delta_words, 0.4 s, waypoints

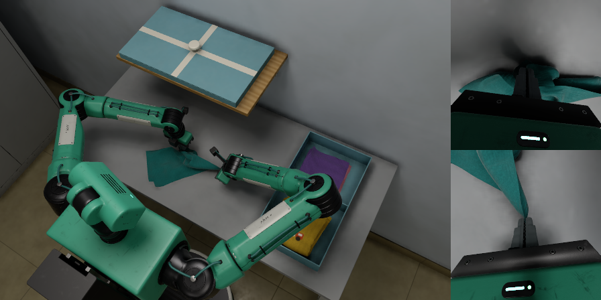R -121 1417 732, -30 86 41, 55 -20 81, 2. L -287 1410 845, 2 100 4, 86 1 -51, 2. Base. Camera 1452, -7 86 50, 100 8 0

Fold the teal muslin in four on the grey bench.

R left 6 up 37 near 9 tipnear 5 tipright 2 close 2 L left 20 up 31 near 15 tipaway 5 tipright 3 open 2 B500500500
